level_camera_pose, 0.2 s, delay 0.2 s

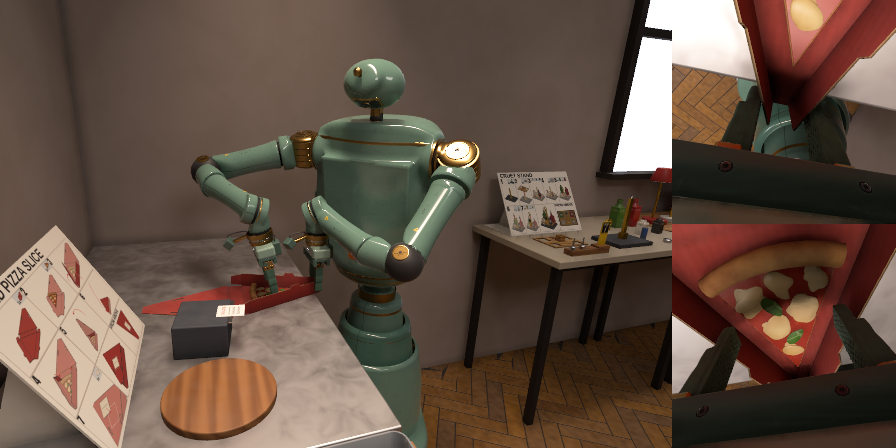R -163 465 1035, 19 98 6, -33 0 95, 84. L -41 482 1075, 0 100 0, -32 0 95, 38. Base. Camera 506, 1 27 96, 100 -3 0
R459616509519598506467500595084 L490620519500600500468500595038 B500500500

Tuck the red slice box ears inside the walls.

R439611506508600502476500597086 L490620519500600500468500595037
